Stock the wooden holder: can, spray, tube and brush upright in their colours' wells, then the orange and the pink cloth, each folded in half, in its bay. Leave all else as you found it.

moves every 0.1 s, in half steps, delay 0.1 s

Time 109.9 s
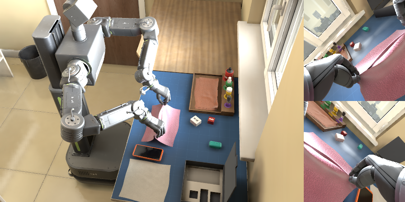C547 R499794474502600499598498480000t513534603i518545606m504546605r490539602l477541592e413735437 L506794522502600500402502520000t514467603i518455606m504457605r490461602l476460592e489726600

R540396555501494502500 L540396555e489408553
R546406585 L551404584498496501500e494428583
R551426611499496498500e603444537 L554426609499496498500e500456609
R552454630498498497500 L554454629500498497500e501484628
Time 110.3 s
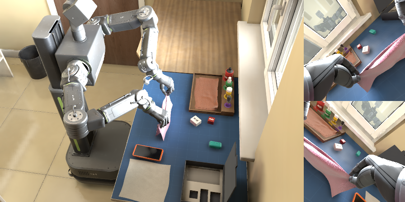C547 R505780482501600500599499483000t513534603i518545606m504546605r490539602l477541592e424728440 L513780531501600500402501518000t514467603i518455606m504457605r490461602l476460592e487713611

R551476639498500494500 L552478640499500496500e497498636
R549490643 L550490644501500494500
R547498646500502493500 L548496645501500494500
R547500646e620466598 L550498644501500494500
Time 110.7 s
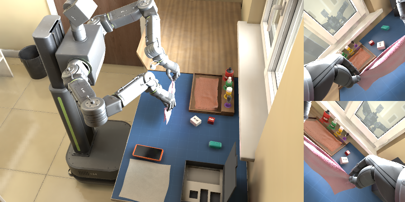C547 R513776503503600499598497483000t513534603i518545606m504546605r490539602l477541592e443722451 L522775552504600499402504517000t514467603i518455606m504457605r490461602l476460592e486713632

R550502644500500493500e612460611 L553502642498500494500
R562502633499500491500e602470614 L564506634500500493500
R574508617497500490500e590488610 L577510617499500491500
R591514582499500488500e572508593 L591516582499500488500
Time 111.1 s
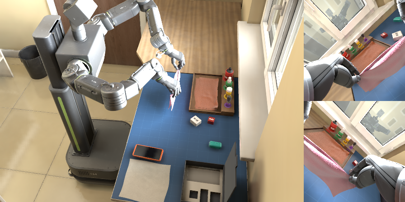C547 R522776525506600498598493482000t513534603i518545606m504546605r490539602l477541592e460717468 L531776574507600498402507518000t514467603i518455606m504457605r490461602l476460592e481716650

R603522547499500486500 L603520547498500487500
R610528512498500484500i499489496 L609526515499500486500
R610532492498500484500 L610530495498500484500e530534456
R602538481498500484500 L602536483498500484500t500487495e533538447
